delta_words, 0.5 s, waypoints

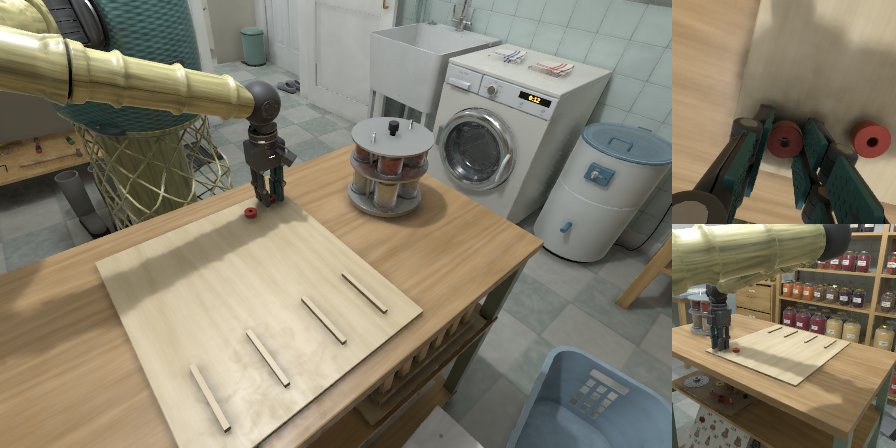R -147 531 727, 0 100 1, -76 1 -64, 27. Base. Camera 565, 2 65 76, 100 -3 0

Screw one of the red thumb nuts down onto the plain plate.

R up 35 tipaway 0 close 6 B500500500
